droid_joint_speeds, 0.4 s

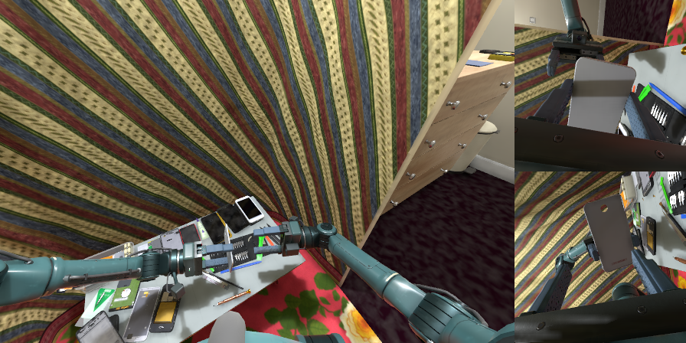R joints 25 24 -39 63 131 -71 -18, 456 -52 427, 1 100 -1, 0 -1 -100, 80. L joints 62 35 -118 75 31 45 112, 443 39 401, 14 -98 -16, 7 17 -98, 68. Torso joints 13. Base. Camera 115 -10 955, 79 -9 -61, -12 -99 0

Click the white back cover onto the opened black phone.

[-0.01, 0.07, 0.05, -0.03, 0.03, -0.10, -0.02, 0.28, 0.00, 0.12, 0.13, 0.33, 0.10, -1.30, -0.38, 0.40, 0.000, 0.000, 0.000, 0.000]
